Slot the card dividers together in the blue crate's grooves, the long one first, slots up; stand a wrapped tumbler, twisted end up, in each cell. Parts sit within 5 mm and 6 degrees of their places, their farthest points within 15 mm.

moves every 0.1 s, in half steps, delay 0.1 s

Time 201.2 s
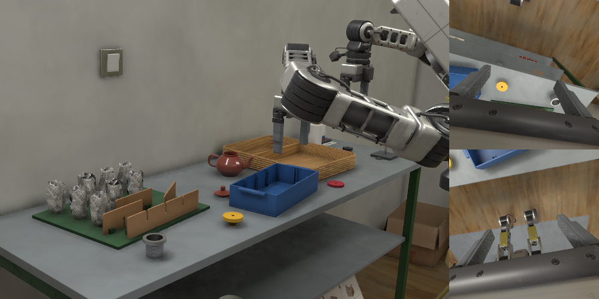C514 R596566660500600500561500579110e659524692 L544579590500600500439500420110e542535519

hold
B500500503
B500500511
B500500523
R499500499 B500500534
L500500497 B500500545
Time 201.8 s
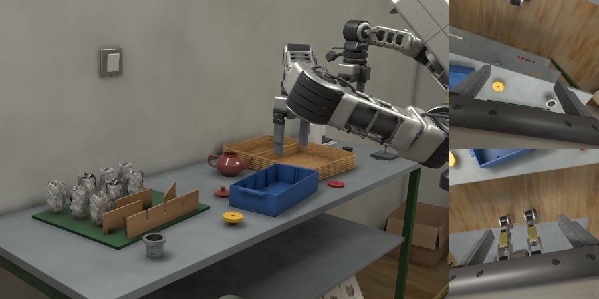C514 R592566658500600500557500582110e655524693 L544579585500600500443500418110e544535515

R499500499 B500500554
B500500562
L499500499 B500500568
B500500573
B500500577
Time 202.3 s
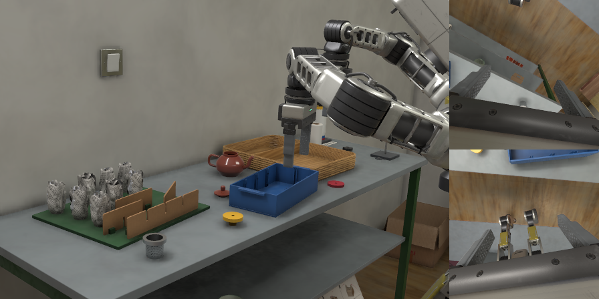C514 R575566642500600500537500593110e631524690 L545579560500600500463500407110e559535494

B500500579
B500500579
B500500577
B500500573
B500500568
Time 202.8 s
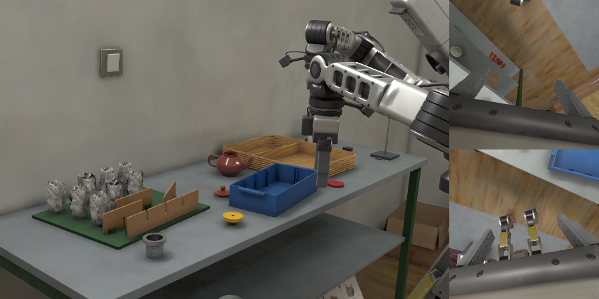C514 R560566617500600500509500600110e599524679 L554579530500600500491500400110e588535470

R500500500 B500500561
B500500554
B500500545
B500500534
B500500523
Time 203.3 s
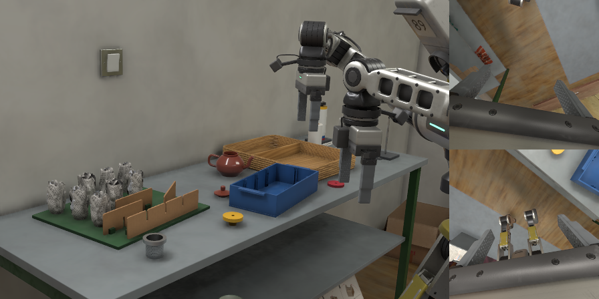C514 R554566597500600500488500599110e578524665 L566579510500600500512500401110e613535458

R500500503 L500500503 B500500512
L499500504 B504500503
B513500499
B526500500
B538500501
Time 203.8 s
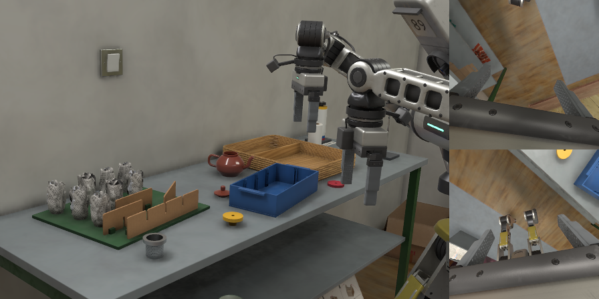C514 R550566594500600500485500599110e572524661 L565579508500600500515500401110e615535457

B548500501
B556500501
L499500499 B562500501
B564500501
B563500501
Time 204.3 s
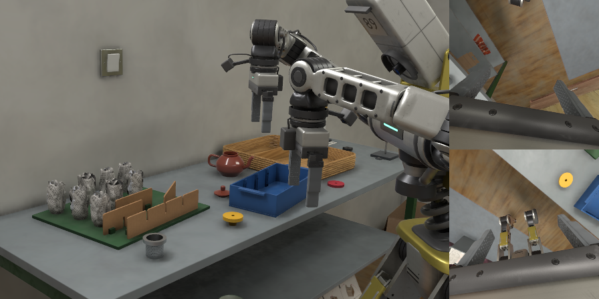C514 R521566589500600500485500599110e546524657 L536579503500600500515500401110e590535453

B559500501
B553500500
B545500500
B535500500
B522500501
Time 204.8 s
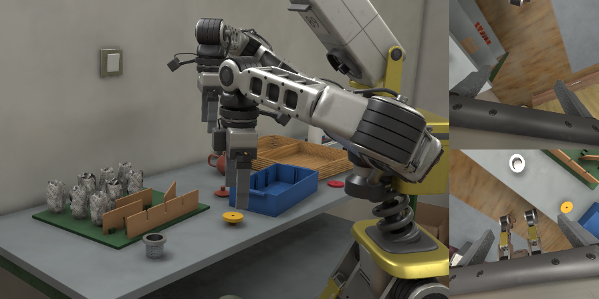C514 R492566584500600500485500599110e515524652 L508579498500600500515500401110e560535448

B509500500
B501500497
B499500492
B499500486
B500500480
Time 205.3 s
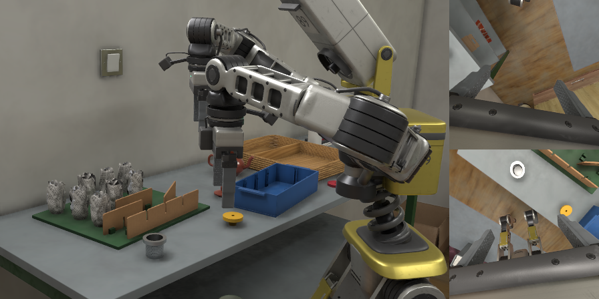C514 R489566585500600500486500599110e510524652 L503579499500600500514500401110e553535447

R501500501 B501500474
L499500501 B501500468
B500500462
B500500457
R501500501 B500500452
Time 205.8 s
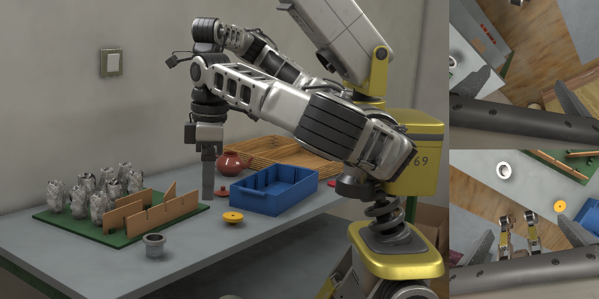C514 R492566597500600500498500600110e520524660 L496579510500600500502500400110e540535452

B500500446
B500500441
L501500501 B500500437
B500500434
B500500430
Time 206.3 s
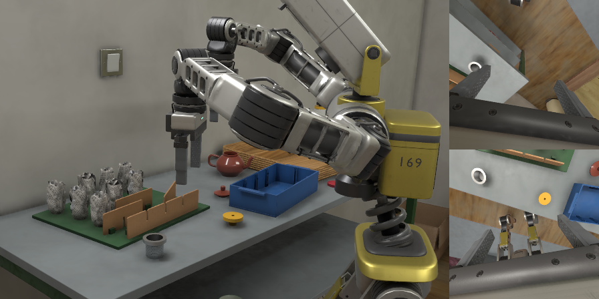C514 R501566617500600500519500598110e540524672 L485579531500600500481500402110e517535464

R500500503 B500500426
B500500423
B500500421
B500500419
B500500417
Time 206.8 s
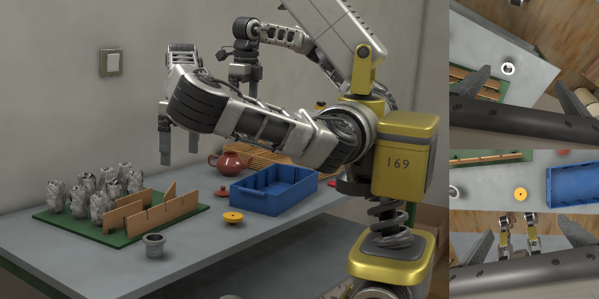C514 R518566640500600500546500589110e572524682 L479579562500600500454500411110e492535488

B500500415
L500500503 B500500414
B500500414
L500500500 B500500414
B500500415
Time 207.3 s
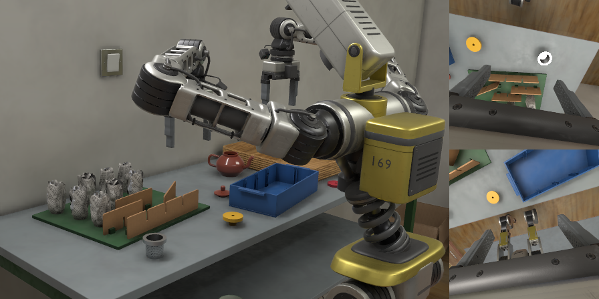C514 R545566659500600500572500569110e609524681 L483579597500600500428500430110e472535523

B500500416
B500500417
B500500418
B500500421
B500500424
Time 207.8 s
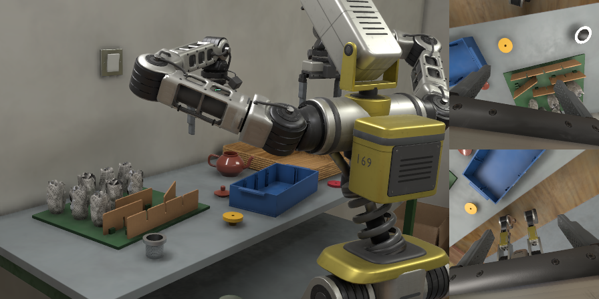C514 R575566668500600500590500544110e643524669 L498579628500600500410500456110e464535562

B500500427
B500500430
B500500433
R499500499 B500500437
B500500442
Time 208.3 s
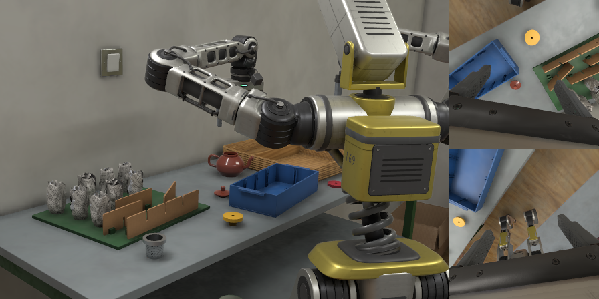C514 R602566668500600500598500518110e669524651 L517579650500600500402500482110e467535596

L499500499 B500500447
B500500452
B500500458
B500500463
R499500501 B500500468
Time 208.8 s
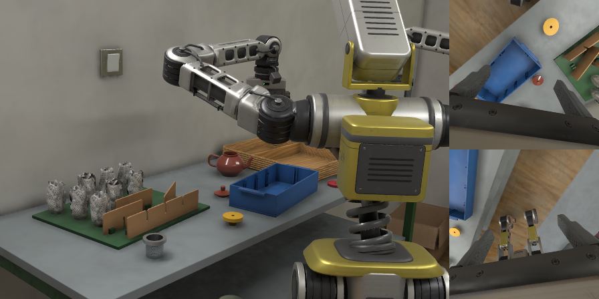C514 R620566663500600500600500500110e683524634 L533579662500600500400500500110e474535619

B500500474
B500500481
B500500487
R497500500 L497500500 B500500492
hold
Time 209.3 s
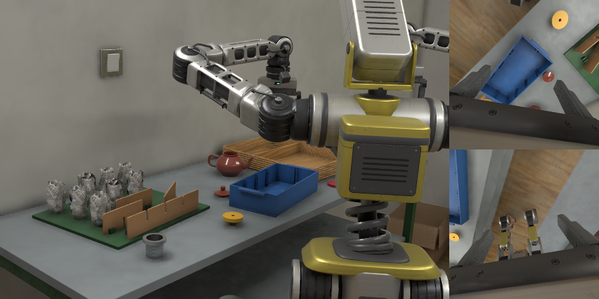C514 R627566661500600500600500492110e688524625 L541579666500600500400500508110e479535629

L499500499
hold
hold
hold
L490504496500492500460
L482508490500482500460
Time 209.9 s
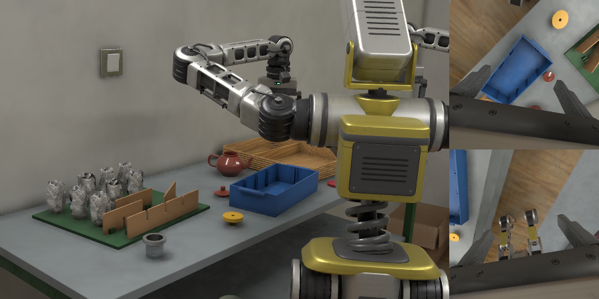C514 R627566661500600500600500492110e689524625 L541579666500600500400500508110e479535629

L472514486500472500460
L465516484500464500460
L462518481500462500460
L462518481500462500485
L462518481500462500500
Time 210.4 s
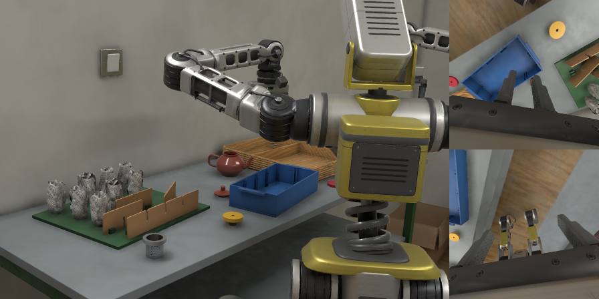C514 R627566661500600500600500492110e689524625 L533583662500600500402500481028e473539622

L461518480500462500500
L461518480500460500500
L462518481499460501500
L462518481499462501500
L462518481500462500500
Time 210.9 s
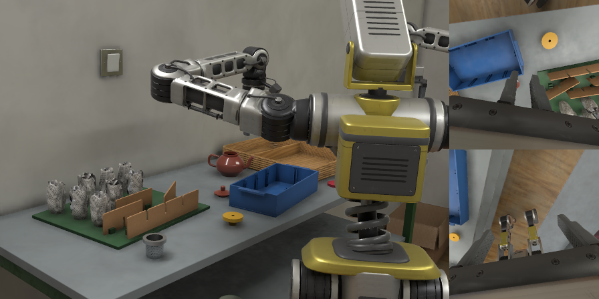C514 R627566661500600500600500492110e689524625 L522588657500600500415500447022e467546613

L461518480500462500500
L461518480500462500500
L462518481500462500500
L462518481500462500500
L462518481500462500500
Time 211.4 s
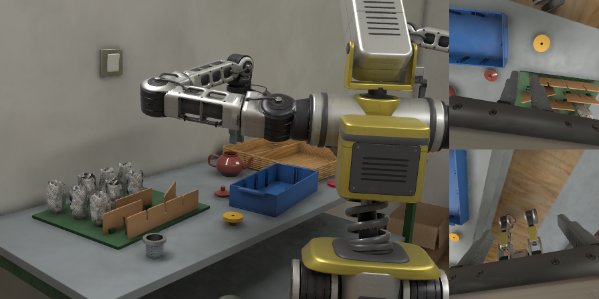C514 R627566661500600500600500492110e689524625 L512593652500600500439500421022e462553602

L461518480500462500500
L461518480500462500500
L462518481500462500500
L462518481499462501500
L462518481499462501500e502528465
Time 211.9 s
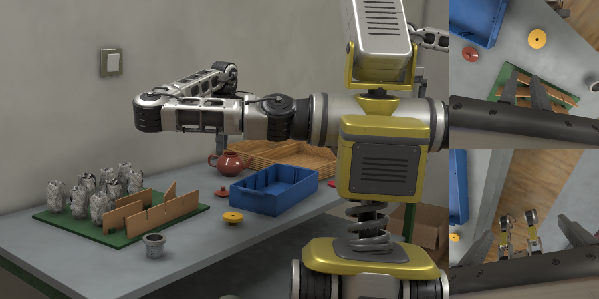C514 R627566661500600500600500492110e689524625 L501597646501600500471501404022e460561590

L462518481500460500500e502532462
L462518481500460500500e503530460
L461518480500462500500
L462518481500462500500
L462520481500462500500e505504456
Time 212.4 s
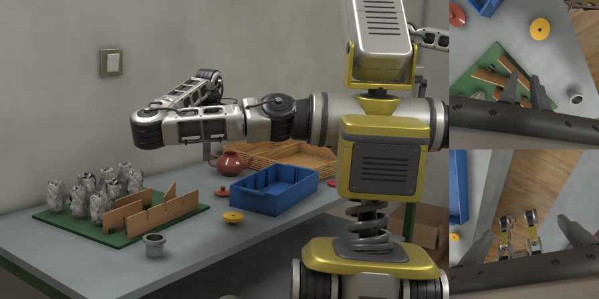C514 R627566661500600500600500492110e689524625 L491602641500600500507500400022e460568579

L462518481500462500500e506494460
L461518480499462501500e506496460
L459518481500462500500e507492462
L462520481500462500500
L462520481501462501500
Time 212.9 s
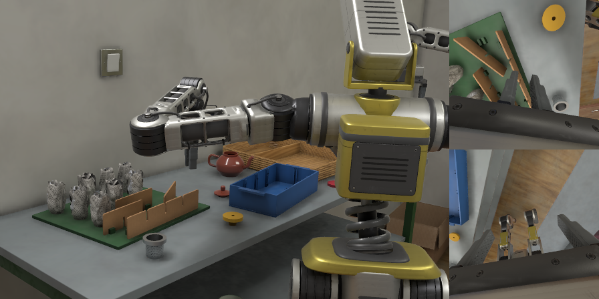C514 R627566661500600500600500492110e689524625 L480608636501600500542500409022e462568568

L461520483501462501500
L461522480500462500500
L462524481500462500500
L465526481500462500500
L470526484499470501500e507508484
